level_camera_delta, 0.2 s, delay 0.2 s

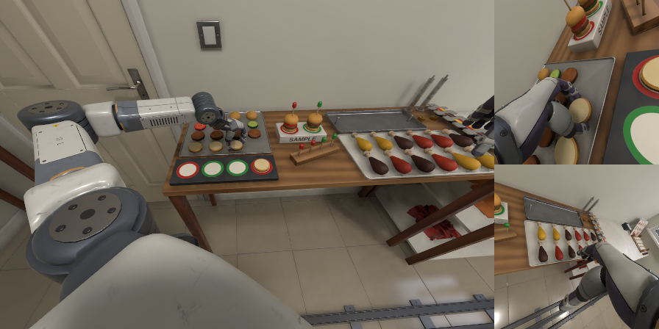R 461 208 277, 0 100 0, 61 0 79, 96, tips 15 -12 123, 21 106 124, 4 106 125, -13 107 122, -28 104 102. L -46 450 535, 0 100 0, -66 0 -75, 52, tips 15 -13 125, 23 -79 125, 6 -80 125, -10 -40 63, -21 -39 57. Base. Head 38 47. Camera 472, 0 73 68, 100 0 0

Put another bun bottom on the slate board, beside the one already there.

R500500500 L504477453500500500484t500494500i500503500m500504499r500499497l500499497
